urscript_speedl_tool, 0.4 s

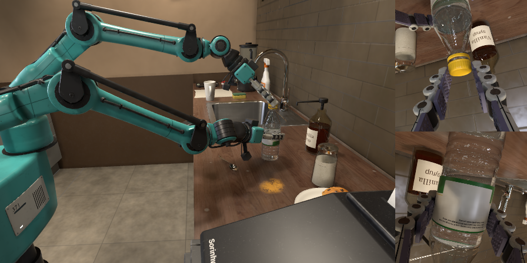R 260 350 839, 75 29 59, -62 1 79, 62. L 249 219 837, 70 71 -9, 13 0 99, 30. Camera 447, -2 36 93, 100 4 0

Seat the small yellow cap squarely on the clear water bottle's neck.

speedl(in_tool([0.000, 0.001, 0.002, 0.00, 0.00, 0.00]), a=5) # right
rq_move(140) # right
speedl(in_tool([-0.001, 0.007, 0.000, 0.58, -0.01, 0.57]), a=5) # left
rq_move(253) # left
